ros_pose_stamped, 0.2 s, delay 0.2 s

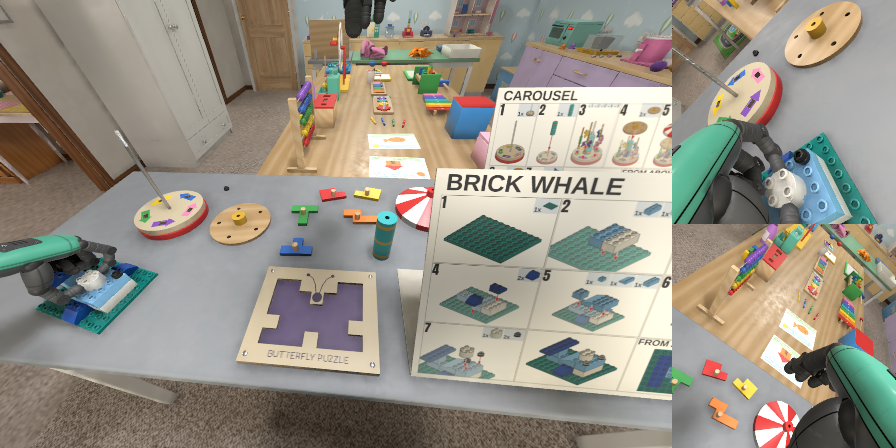R 543 14 395, 0 0 -100, 100 0 0, 96, tips 15 -12 123, 21 106 124, 4 106 125, -13 107 122, -28 104 102. L 402 478 48, 1 1 -100, -98 18 -1, 16, tips 18 -25 106, 21 -67 107, 6 -46 63, -10 -43 55, -22 -42 51. Base. Head 5 28. Camera 211 7 408, 71 8 -70, 8 -100 -3
right_pose: {position: {x: 0.5429, y: 0.0137, z: 0.3945}, orientation: {x: -0.707, y: -0.707, z: -0.001, w: 0.000}}
right_gripper: {position: 0.0960}
right_thumb: {thumb_x: 0.0149, thumb_y: -0.0120, thumb_z: 0.1231}
right_index: {index_x: 0.0211, index_y: 0.1056, index_z: 0.1242}
right_middle: {middle_x: 0.0039, middle_y: 0.1063, middle_z: 0.1253}
right_ring: {ring_x: -0.0125, ring_y: 0.1067, ring_z: 0.1216}
right_little: {little_x: -0.0282, little_y: 0.1044, little_z: 0.1022}
left_pose: {position: {x: 0.4015, y: 0.4783, z: 0.0481}, orientation: {x: -0.640, y: 0.768, z: 0.002, w: 0.007}}
left_gripper: {position: 0.0159}
left_thumb: {thumb_x: 0.0177, thumb_y: -0.0254, thumb_z: 0.1059}
left_index: {index_x: 0.0211, index_y: -0.0671, index_z: 0.1072}
left_middle: {middle_x: 0.0064, middle_y: -0.0456, middle_z: 0.0629}
left_ring: {ring_x: -0.0099, ring_y: -0.0431, ring_z: 0.0552}
left_little: {little_x: -0.0220, little_y: -0.0422, little_z: 0.0506}
base: {forward: 0.0000, left: 0.0000, turn_left: 0.000}
head: {pan: 0.086, tilt: 0.490}

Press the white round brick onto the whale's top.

right_pose: {position: {x: 0.5443, y: 0.0148, z: 0.3942}, orientation: {x: -0.707, y: -0.707, z: 0.000, w: 0.000}}
left_pose: {position: {x: 0.4006, y: 0.4773, z: 0.0366}, orientation: {x: -0.638, y: 0.770, z: 0.003, w: 0.002}}
left_gripper: {position: 0.0008}
left_thumb: {thumb_x: 0.0180, thumb_y: -0.0419, thumb_z: 0.0992}
left_index: {index_x: 0.0209, index_y: -0.0495, index_z: 0.0985}
left_middle: {middle_x: 0.0064, middle_y: -0.0455, middle_z: 0.0629}
left_ring: {ring_x: -0.0101, ring_y: -0.0434, ring_z: 0.0557}
left_little: {little_x: -0.0216, little_y: -0.0422, little_z: 0.0508}
base: {forward: 0.0001, left: 0.0000, turn_left: 0.000}
